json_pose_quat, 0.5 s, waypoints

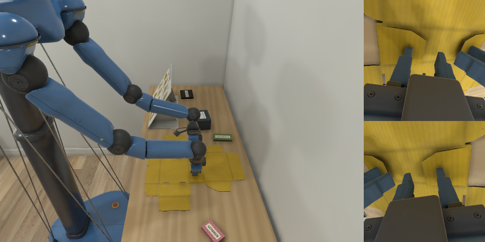R 600 -57 30, 1 37 -93, -1 -93 -37, 40. L 600 39 30, 0 -37 -93, -1 -93 37, 40. Base. Camera 503 -864 903, 3 81 -58, 100 -4 0
{"right": {"position": [0.600, -0.057, 0.030], "rotation": [0.188, -0.982, 0.005, -0.003], "gripper": 0.040}, "left": {"position": [0.600, 0.039, 0.030], "rotation": [0.187, 0.982, -0.004, 0.003], "gripper": 0.040}, "base": [0.000, 0.000, 0.000]}

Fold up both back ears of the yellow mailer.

{"right": {"position": [0.602, -0.062, 0.084], "rotation": [0.156, -0.988, 0.006, 0.001]}, "left": {"position": [0.602, 0.044, 0.085], "rotation": [0.155, 0.988, -0.007, -0.002]}, "base": [0.001, 0.000, 0.000]}
